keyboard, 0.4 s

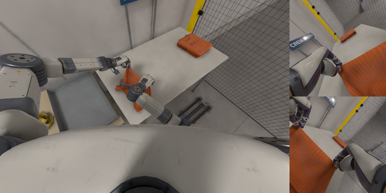R 16 574 406, 20 91 37, 42 -42 80, 0, tips 14 41 124, 22 50 126, 5 51 126, -13 47 122, -28 49 109. L -127 575 564, 29 91 30, -64 42 -65, 0, tips 15 -38 124, 22 -50 126, 8 -50 126, -13 -47 121, -28 -49 110. Base. Head 0 63. Camera 1625, 0 89 45, 100 0 0

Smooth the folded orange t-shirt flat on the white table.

R> a29 s12 q1 L> a33 s16 q1 B 14 -18 -1.4
